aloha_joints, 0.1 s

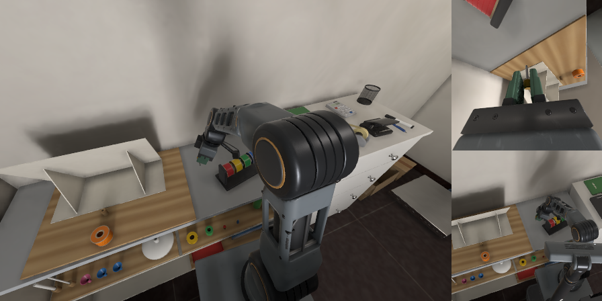R joints -4 8 115 26 50 -79, 468 94 172, 14 35 -93, -92 38 1, 15. Torso joints 488. Base. Camera 18 143 658, 67 -21 -71, -30 -95 0
[-0.072, 0.138, 2.001, 0.460, 0.880, -1.379, 0.16, 0.488, 0.000, 0.000, 0.000]

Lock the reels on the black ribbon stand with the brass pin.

[0.070, 0.193, 1.923, 0.460, 0.994, -1.600, 0.10, 0.488, 0.000, 0.000, 0.000]
